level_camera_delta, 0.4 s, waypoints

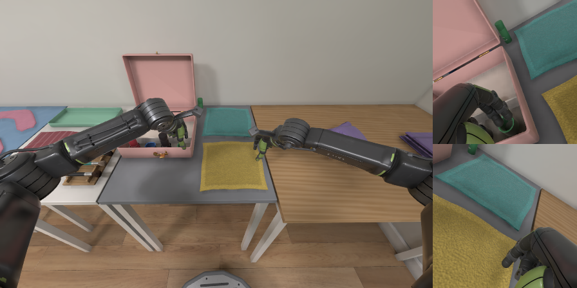R 159 478 440, -16 99 0, -2 0 100, 26, tips 15 19 125, 15 75 125, 6 44 75, -10 40 66, -21 39 60. L -124 431 455, 13 99 0, 14 -2 -99, 42, tips 15 -18 124, 24 -76 125, 6 -76 125, -10 -40 66, -22 -39 59. Base. Head -3 44. Camera 545, 0 70 71, 100 0 0

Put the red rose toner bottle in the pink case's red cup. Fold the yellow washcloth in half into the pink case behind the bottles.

R500500500500500500501t500499500i500500500m500500500r500500499l500500500 L595547478500515496499t500500500i500500500m500499500r500500500l500500500 E500500
